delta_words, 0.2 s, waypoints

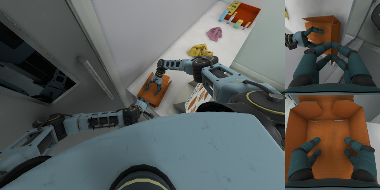R 76 690 343, -33 77 -55, -86 0 51, 58, tips 19 -37 131, 19 37 131, -19 41 131, -19 -40 131. L 15 599 203, 30 79 54, -39 62 -68, 0, tips 18 5 131, 19 -8 131, -19 -8 131, -19 4 131. Base. Head -17 66. Camera 717, 0 91 41, 100 0 0

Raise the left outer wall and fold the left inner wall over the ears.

R right 5 down 11 near 3 tipaway 0 open 1t500500500i500500500m500479499r500502502 L right 1 down 4 away 4 tipnear 1t500496498i500506497m500505497r500495498 B500500500 E501499
